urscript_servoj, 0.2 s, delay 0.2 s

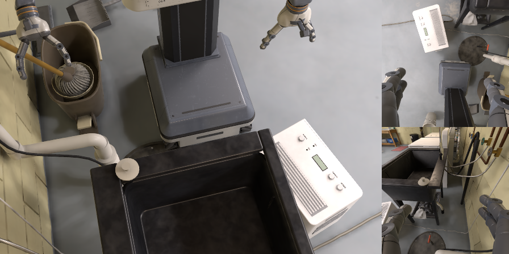R joints 68 98 31 58 -80 13, 415 -550 1124, 87 8 -48, 11 -99 3, 114, tips 0 -67 146, 12 65 147, -12 65 147. L joints -2 113 73 -1 -113 92, 490 168 1118, 0 0 -100, 0 -100 0, 126, tips 0 75 145, 12 -74 147, -12 -74 147. Torso joints 658. Camera 1270 -298 2259, -44 9 -89, 23 97 -2
servoj([1.1910, 1.7075, 0.031, 1.0193, -1.3986, 0.2343]) # right
rq_move(23) # right
set_thumb([0.000, -0.067, 0.146]) # right
set_index([0.012, 0.065, 0.147]) # right
set_middle([-0.012, 0.065, 0.147]) # right
servoj([-0.0407, 1.9639, 0.073, -0.0124, -1.9718, 1.6069]) # left
rq_move(0) # left
set_thumb([0.000, 0.075, 0.145]) # left
set_index([0.012, -0.074, 0.147]) # left
set_middle([-0.012, -0.074, 0.147]) # left
set_torso([0.658])

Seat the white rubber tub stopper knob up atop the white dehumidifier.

servoj([0.9798, 1.7001, 0.055, 0.8999, -1.2441, 0.3312]) # right
rq_move(81) # right
set_thumb([0.000, -0.055, 0.145]) # right
set_index([0.012, 0.047, 0.147]) # right
set_middle([-0.012, 0.047, 0.147]) # right
servoj([-0.0431, 1.9605, 0.074, -0.0130, -1.9691, 1.6081]) # left
